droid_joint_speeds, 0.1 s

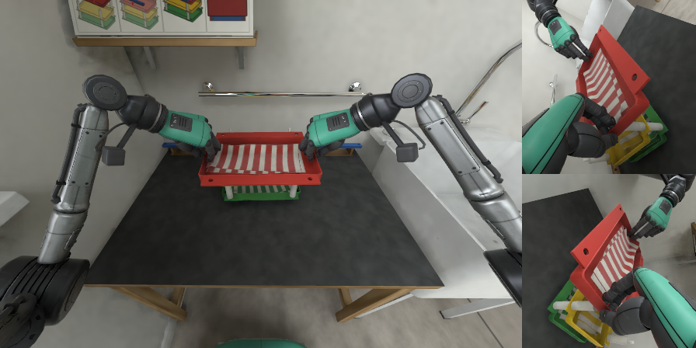R joints 57 41 -27 108 79 -83 -56, 538 -138 232, 43 2 -90, -3 100 0, 0, tips 15 40 124, 24 53 125, 6 53 125, -10 43 56, -22 42 51. L joints 48 28 -13 111 65 -96 -55, 534 148 232, 42 2 -91, -6 100 -1, 0, tips 15 -43 124, 24 -56 126, 6 -57 124, -10 -42 56, -22 -42 50. Torso joints 200. Base. Head 0 33. Camera 167 1 512, 73 0 -69, 0 -100 0

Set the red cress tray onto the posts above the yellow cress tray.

[0.01, 0.00, 0.00, 0.03, -0.01, 0.00, 0.03, 1.00, 0.000, 0.000, 0.000, 0.000, 0.000, 0.000, 0.000, 0.000, 0.000, 0.000, 0.000, 0.000, 0.000, 0.000, 0.000, -0.02, 0.01, 0.02, 0.02, 0.01, 0.00, 0.00, 0.99, 0.000, 0.000, 0.000, 0.000, 0.000, 0.000, 0.000, 0.000, 0.000, 0.000, 0.000, 0.000, 0.000, 0.000, 0.000, 0.000, 0.041, 0.005, 0.00, 0.00, 0.00]
